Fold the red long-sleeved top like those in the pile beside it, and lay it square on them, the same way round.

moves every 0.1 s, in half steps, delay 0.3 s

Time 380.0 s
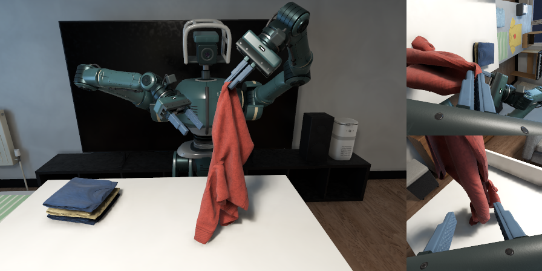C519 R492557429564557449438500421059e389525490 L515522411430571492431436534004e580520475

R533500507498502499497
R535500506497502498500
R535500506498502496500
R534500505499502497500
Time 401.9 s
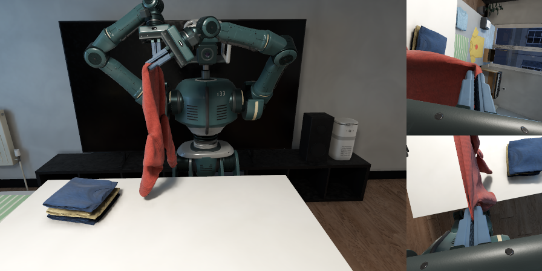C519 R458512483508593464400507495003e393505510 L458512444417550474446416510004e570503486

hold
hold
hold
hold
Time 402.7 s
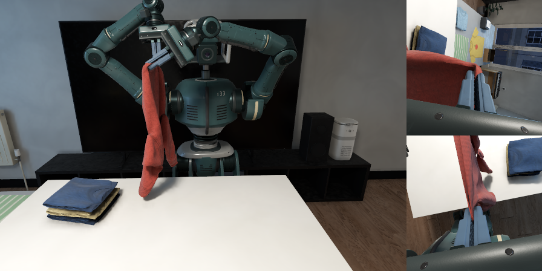C519 R458512483508593464400507495003e393505510 L458512444417550474446416510004e570503486

hold
hold
hold
hold
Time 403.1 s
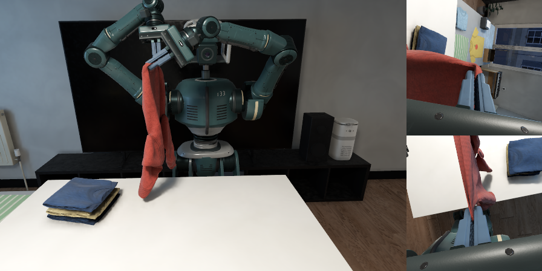C519 R458512483508593464400507495003e393505510 L458512444417550474446416510004e570503486

hold
hold
hold
hold
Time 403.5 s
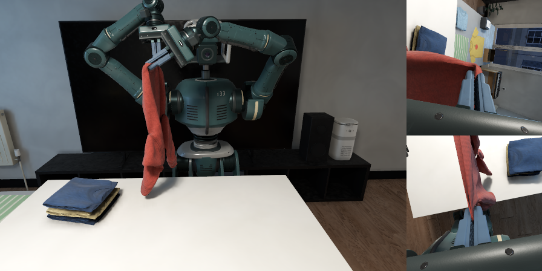C519 R458512483508593464400507495003e393505510 L458512444417550474446416510004e570503486

hold
hold
hold
hold
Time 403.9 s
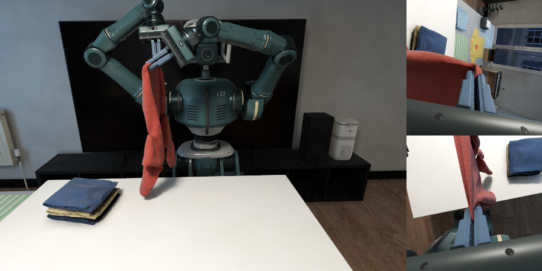C519 R458512483508593464400507495003e393505510 L458512444417550474446416510004e570503486

hold
hold
hold
hold
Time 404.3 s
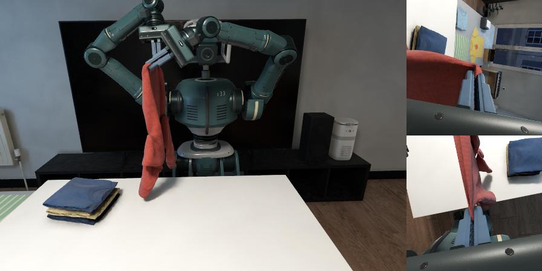C519 R458512483508593464400507495003e393505510 L458512444417550474446416510004e570503486

hold
hold
hold
hold
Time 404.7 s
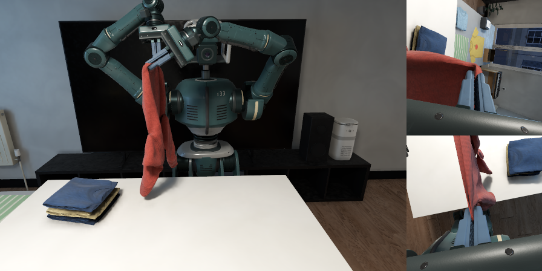C519 R458512483508593464400507495003e393505510 L458512444417550474446416510004e570503486

hold
hold
hold
hold
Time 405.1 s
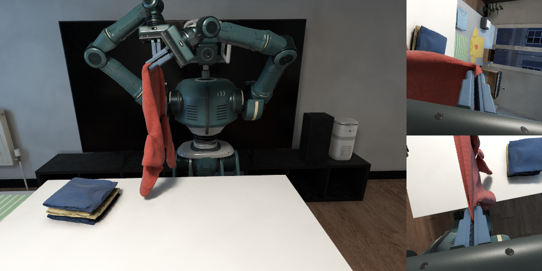C519 R458512483508593464400507495003e393505510 L458512444417550474446416510004e570503486

hold
hold
hold
hold
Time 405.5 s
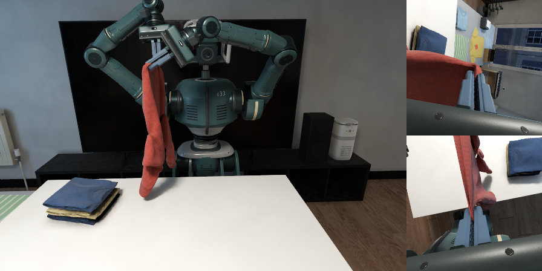C519 R458512483508593464400507495003e393505510 L458512444417550474446416510004e570503486

hold
hold
hold
R499510502502500501500 L502512501
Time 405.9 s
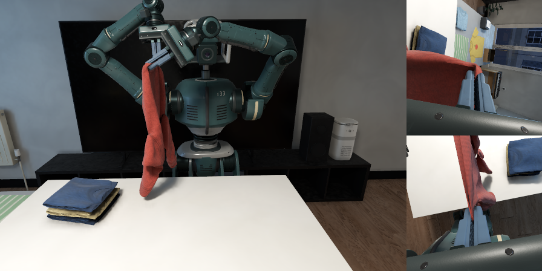C519 R458512483508593464400507495003e393505510 L458512444417550474446416510004e570503486

R500524504503500502500 L501524503501502498500
R501538505504500500500 L501538503502502497500
R501546505506500501500 L502548504
R501548505506500501500 L503550502504500498500
R504548505506500501500e489512499 L506546501504500498500
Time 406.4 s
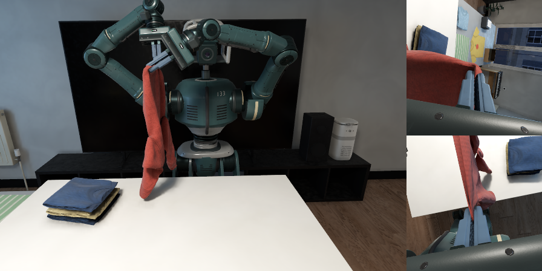C519 R458516484507594466400506495003e391507509 L458515444418551475445417510004e571504485

R505544503506500501500e491508500 L506544501502502497500
R504540505506500501500 L507542504502502497500
R505538503508500502500 L508540502502500497500
R508536502508500502500 L509536500502500497500
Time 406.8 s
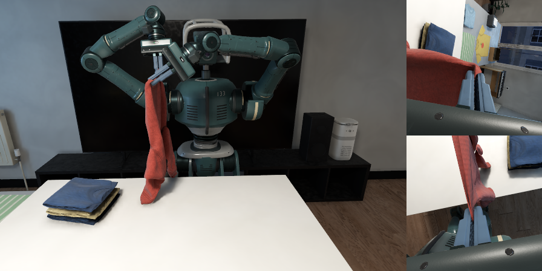C519 R459527485507595470400505495003e389510509 L459526444419553476444418509004e573506484

R508534502 L509532500502502497500
R510532499 L510530499
R510526490497500498500 L510528490501500498500e506508497
R516524479492500498500 L516526479e508512493
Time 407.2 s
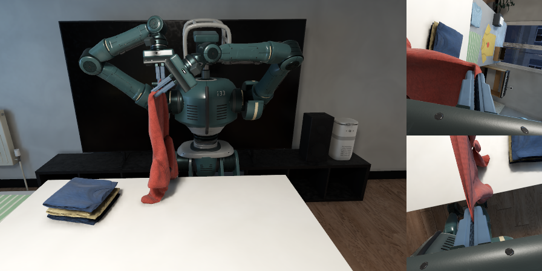C519 R460535485506597475400504495003e388512506 L460535445420556478442419508004e575508482

R520522470490500497500 L520522470e511520488
R523520465490500497500e508498491 L524522463e513526485
R524520463490500497500e510496490 L525520461e514528483
R525518461489500496500 L525518461e513526485
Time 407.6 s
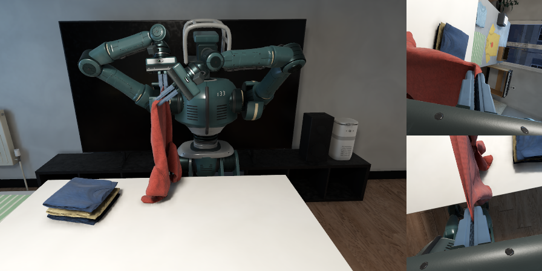C519 R463541482507596471400506495003e389513504 L463541442420556479441420508004e577511481

R525518464489500496500 L524518463
R524518466490500497500 L523520465
R524516466490500497500 L523518465
R524516463489500496500 L524516463
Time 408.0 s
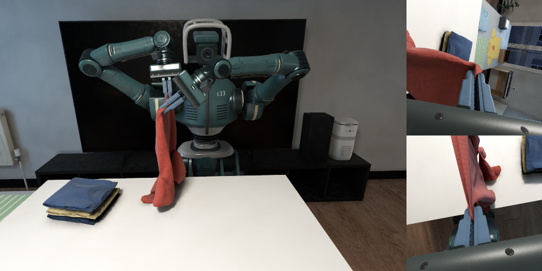C519 R469546473509593464400508495003e391512501 L469545433420556479441420508004e580517477

R525516461490500494500 L526514462
R525514461491500495500 L526514462
R525514464490500497500e517496487 L525516464
R527514469489500496500e516494488 L524516466
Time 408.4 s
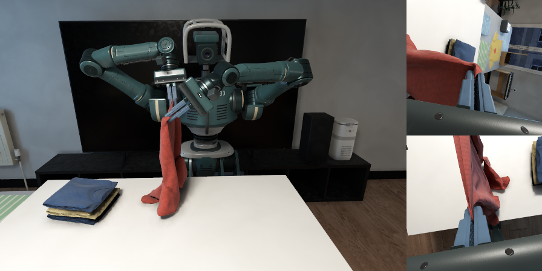C519 R474550465512590457401510494003e394512497 L474549425420556479441420508004e582523474

R527514474489500496500e515496486 L526516471
R526516478491498495500e515498486 L526518478
R527518485493500496500 L528520484
R528520491493500496500 L527522490501500498500
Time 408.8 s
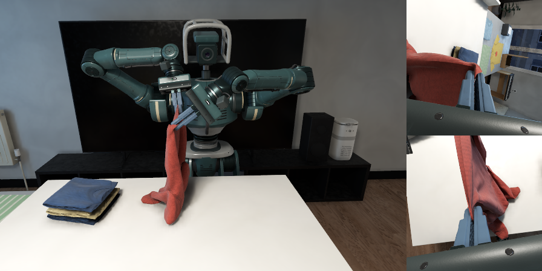C519 R480553457514586451401513493003e397512493 L479552417420556479441420508004e584529472

R528522495495500497500 L526524494
R527524497498500496500 L528526495502500497500
R527526497498498496500 L528526495
R529528498498498496500 L528528495502502497500
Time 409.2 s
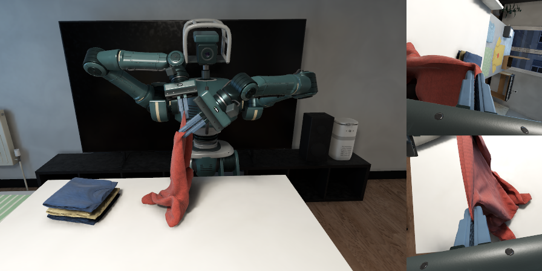C519 R486558454517583447401515492003e402511489 L485557414420557479441420507004e588533472

R531528499498500496500 L530530496504502498500e516512504
R529530498498500496500 L530530496504500498500
R531532499498500496500 L532534497502500497500
R531532499498498496500 L531536499
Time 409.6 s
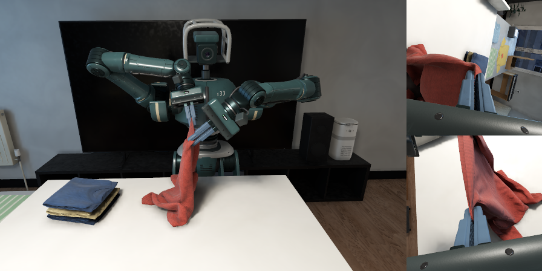C519 R492564453519581445402517491003e407511485 L491563413421559481439421507004e591536473

R532534500498498496500e533498482 L532536500502500497500
R531534502 L531534499
R526528503499500497500 L525530501503500499500
R518520501499500497500 L518522501501502498500
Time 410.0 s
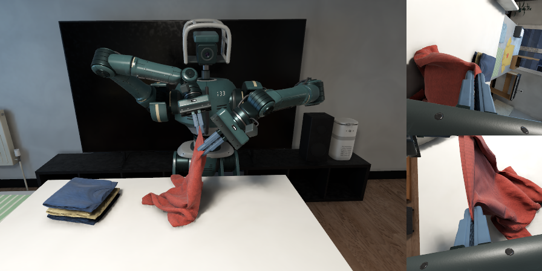C519 R499571452522580444402520490003e414511480 L498571413422561482438422505004e596540474

R508510502 L509510500
hold
hold
R500500500
